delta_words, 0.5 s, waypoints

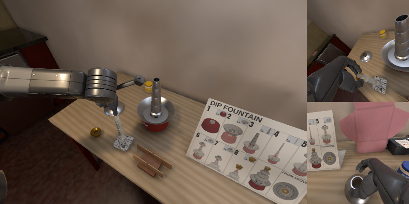R 559 597 -44, -43 75 50, 75 0 66, 60, tips 15 9 125, 24 85 125, 6 85 126, -10 40 66, -21 39 59. L -153 401 363, 0 100 0, 43 0 -90, 20, tips 15 -30 125, 24 -65 126, 6 -65 126, -10 -40 66, -21 -39 60. Base. Head 11 45. Camera 661, 0 70 71, 100 0 0

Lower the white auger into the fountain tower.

R right 1 open 1t500499500i500500500m500501500r500500500l500500499 L down 4 tipaway 0 close 20t500490500i500512500m500511500r500500500l500500500 B500500500 E499500
